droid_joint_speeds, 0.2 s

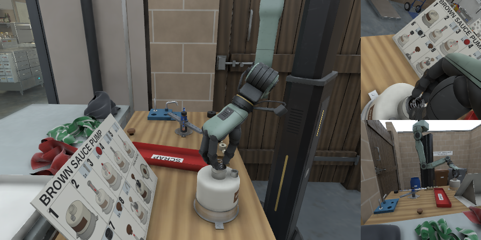R joints -112 3 106 -28 -85 43, -25 474 173, 4 -3 -100, 43 90 -1, 18, tips 20 36 149, 31 73 150, 8 74 151, -14 52 67. Torso joints 778. Base. Camera -317 974 531, 62 -69 -38, -74 -67 1

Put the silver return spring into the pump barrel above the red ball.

[0.08, 0.03, 0.12, 0.04, -0.10, -0.13, 0.78, 0.000, -0.029, 0.001, 0.000, 0.023, 0.000, 0.000, 0.028, -0.002, 0.000, -0.005, 0.007, 0.000, 0.000, 0.000, 0.00]
